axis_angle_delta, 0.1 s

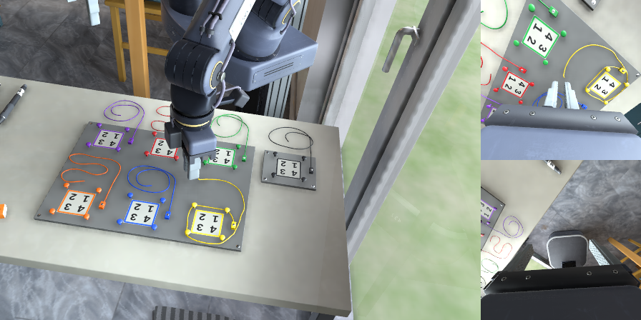R 483 44 945, 0 0 -100, 0 -100 0, 110. L 487 481 821, 0 0 -100, 26 97 0, 12. Camera 796 929 1407, -49 -51 -71, -78 62 10

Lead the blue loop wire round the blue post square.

right position: 0.0 0.0 0.0; rotation: 0.70 -0.72 0.03 0.1
left position: 0.8 -0.5 0.2; rotation: 0.00 0.00 -1.00 14.5
